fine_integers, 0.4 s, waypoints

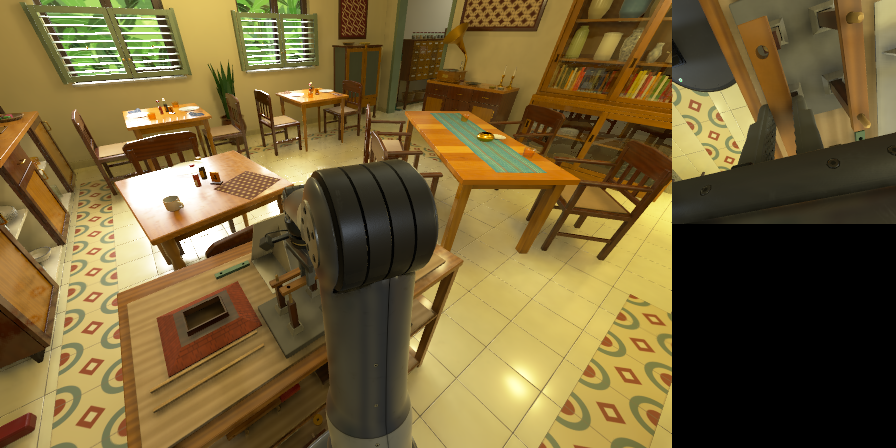R 430 -118 211, 0 0 -100, 100 -1 0, 19. Base. Camera 11 101 719, 65 -48 -59, -59 -80 0
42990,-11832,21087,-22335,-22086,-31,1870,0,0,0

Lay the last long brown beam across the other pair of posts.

43007,-11923,20763,-22248,-22152,-23,0,3,-26,-1
